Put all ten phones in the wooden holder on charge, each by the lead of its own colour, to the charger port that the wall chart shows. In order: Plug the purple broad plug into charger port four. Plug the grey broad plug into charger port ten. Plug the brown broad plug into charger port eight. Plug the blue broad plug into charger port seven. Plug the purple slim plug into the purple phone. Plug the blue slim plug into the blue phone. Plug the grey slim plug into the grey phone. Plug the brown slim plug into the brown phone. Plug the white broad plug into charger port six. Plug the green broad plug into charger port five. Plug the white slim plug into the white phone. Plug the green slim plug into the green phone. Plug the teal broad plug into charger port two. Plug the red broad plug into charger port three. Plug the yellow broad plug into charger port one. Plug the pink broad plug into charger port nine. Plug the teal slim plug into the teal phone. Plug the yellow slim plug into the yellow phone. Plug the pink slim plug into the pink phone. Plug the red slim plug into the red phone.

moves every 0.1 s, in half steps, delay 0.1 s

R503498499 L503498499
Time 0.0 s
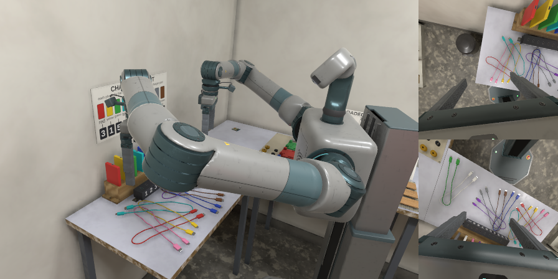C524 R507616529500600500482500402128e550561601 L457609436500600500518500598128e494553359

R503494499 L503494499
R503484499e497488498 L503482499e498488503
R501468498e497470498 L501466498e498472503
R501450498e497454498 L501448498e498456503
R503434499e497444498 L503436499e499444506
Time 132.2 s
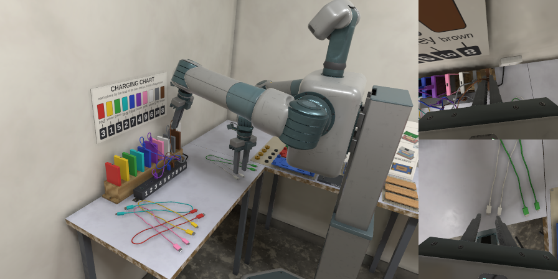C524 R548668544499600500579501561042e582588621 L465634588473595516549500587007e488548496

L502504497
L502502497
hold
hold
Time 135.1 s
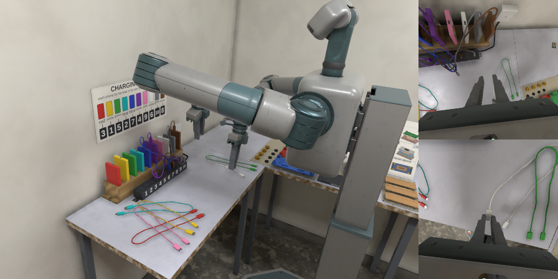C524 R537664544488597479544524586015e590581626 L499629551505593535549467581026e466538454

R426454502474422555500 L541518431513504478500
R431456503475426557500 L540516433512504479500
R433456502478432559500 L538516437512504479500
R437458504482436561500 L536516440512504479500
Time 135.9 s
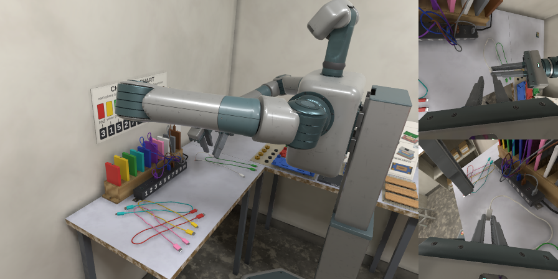C524 R514650546464570439448540576015e609583631 L510635532526584548542446573026e460553426

R445476490493460559500 L494532513504502493500
R455490482495472544500 L487532525
R466500479496484526500 L485528528
R481504481499492513500 L490518520
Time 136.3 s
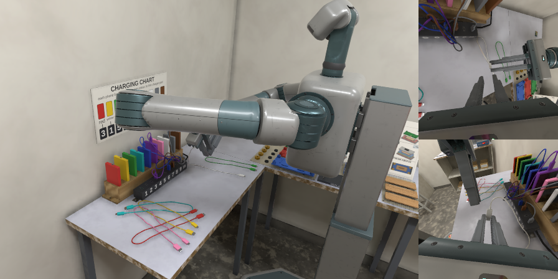C524 R507647544460559430428527564015e610591629 L509639534529582549541443572026e459557426

L496510511
L498502503
R500498496 L500500500
hold
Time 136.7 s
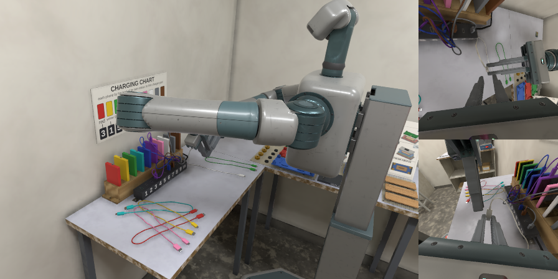C524 R505648543459557429425524562015e608594627 L508641537529582549541443571026e459559428

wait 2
L499502502
L496504507e499500509
L489508514e500504516
L483510520e500506519
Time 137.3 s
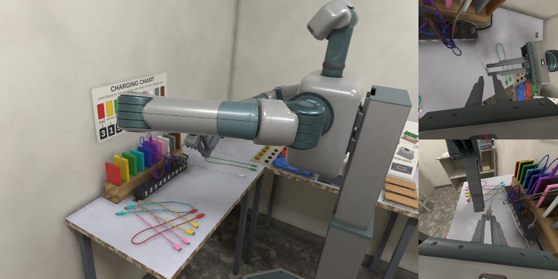C524 R505648543459557429425524562015e608594627 L507642537529582549541443571026e459559429

L481514524e500508519
L482512522e500508519
L486508515e501508514
L492504509e501508510
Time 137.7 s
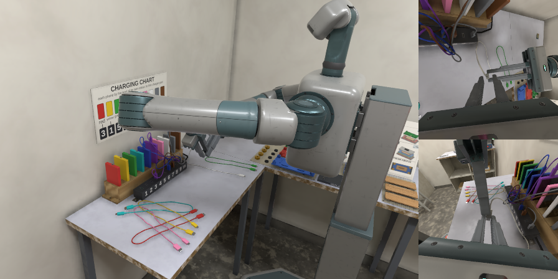C524 R505648543459557429425524562015e608594627 L504644541529582549541443571026e460560432

R502498497 Le500506504
hold
hold
L501498498500500500474
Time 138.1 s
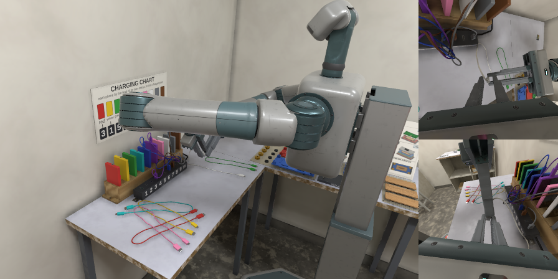C524 R505648543459557429425524562015e608594627 L503645542529582549541443571026e460560433

hold
hold
hold
hold
hold
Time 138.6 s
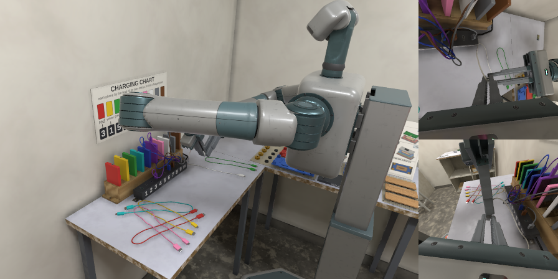C524 R505648543459557429425524562015e608594627 L503645542529582549541443572007e460560433

R501498498500500500515
hold
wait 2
R507496504
R516490516
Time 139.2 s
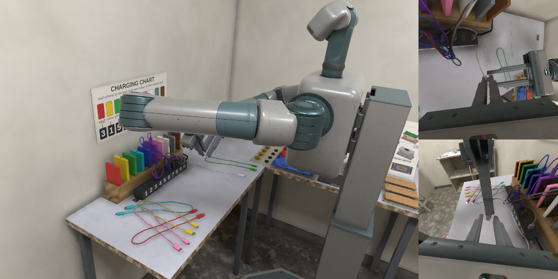C524 R505648543459557428425524562030e608594627 L503645542529582549541443571007e460560433

R538488534502506492500 L495500497500498504500
R563488550505512480500 L484502495497498510500
R588498555512524465500 L460508490491496523500
R607514551518534448500 L421518483482492541500
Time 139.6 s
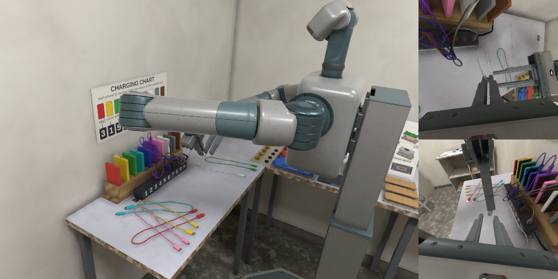C524 R510647547460559430428526564030e613592629 L502645542528583548541444572007e460560433

R621528543522544436500 L384526475477488558500
R627536537528552430500 L353528470472484574500
R631538534531558430500 L339528469470482580500
R634538537536564433500e513464506 L344528472471482579500
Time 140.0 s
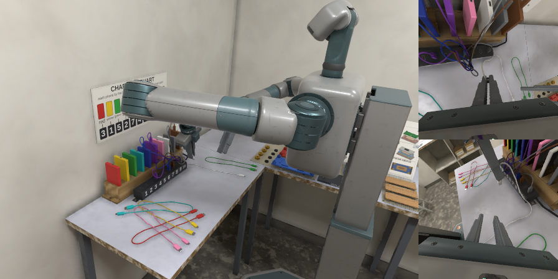C524 R528650555467577445453538580030e622581632 L487649539503592540550464579007e461553438

R636538538538570437500e505476503 L366530478476486567500
R639536541542574441500e497488501 L401536487483490548500
R637536540544574450512e489502498 L436542494491494530500
R632536537545568457500 L463540499
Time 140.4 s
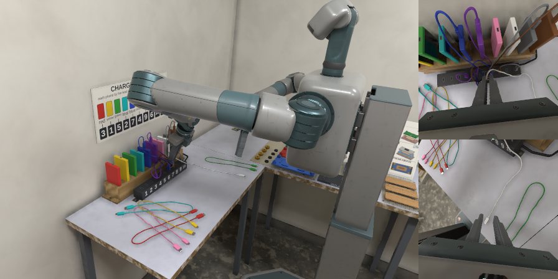C524 R549656561482594470498530595030e625577633 L466654535466591525551495586007e463550449

R616538532539558465500 L479532499
R592544522529542475500
R565546516519528484500 L497508498499500502500
R538540507
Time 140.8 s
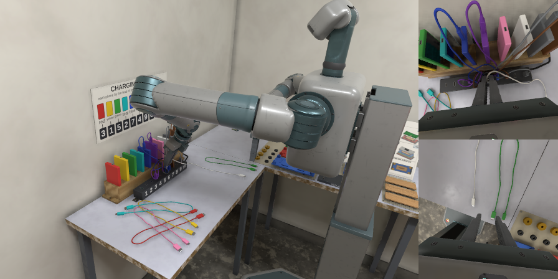C524 R568663567496600495534506594042e625579633 L461660536460589523550499587007e463554452

R520528502
hold
R502506497503500499500
hold
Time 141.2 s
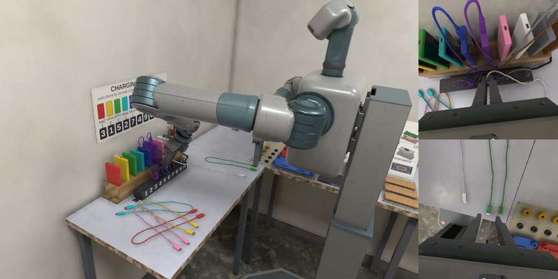C524 R572668568500600499540501591042e625583632 L461660536460589523550500587007e463554453

hold
hold
L505502508
L509506512
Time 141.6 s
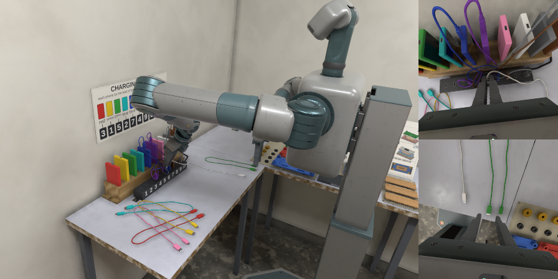C524 R572669568500600500540500592042e625583632 L461660536460589523550500587007e464554453

L509510512
R501498498 L505512508
L503512502
L503512499
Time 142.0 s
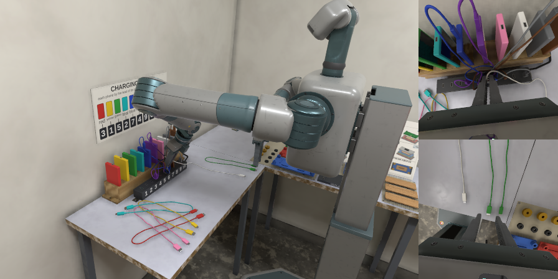C524 R572669568500600500540500592042e625583632 L461662537460589523550500587007e464556455

L501508498
hold
L498502496
L495500492
